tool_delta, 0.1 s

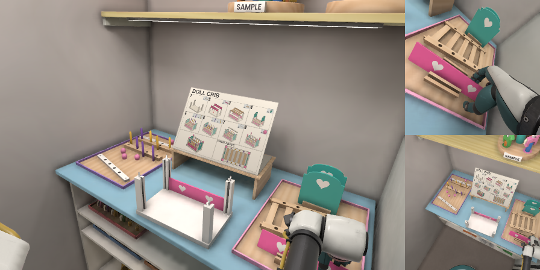R 326 555 456, 0 100 0, 56 0 83, 51, tips 15 14 124, 23 80 125, 6 79 125, -10 40 66, -22 40 59. Base. Camera 601, 1 40 92, 100 -3 0

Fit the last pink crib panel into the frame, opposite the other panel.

R500499500500500500499t500500500i500500500r500500500l500500500 B500500500
